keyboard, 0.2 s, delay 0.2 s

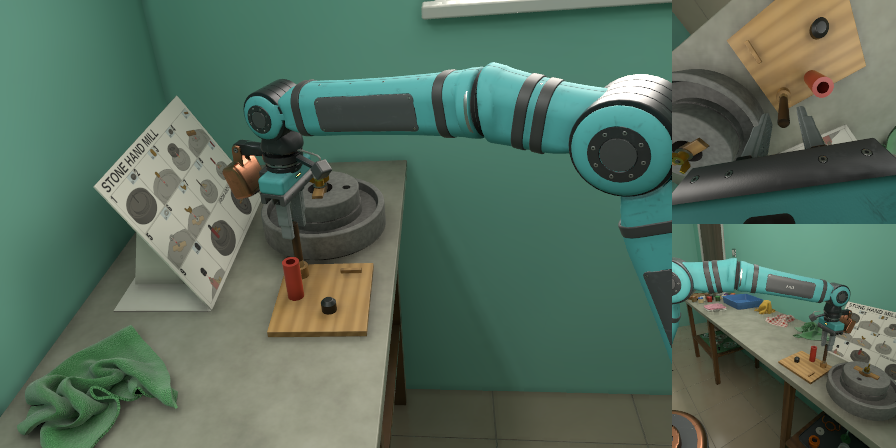R -140 614 1040, 0 100 0, -41 0 -91, 36. Camera 736, -5 51 86, 99 10 0

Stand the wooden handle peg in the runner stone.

-
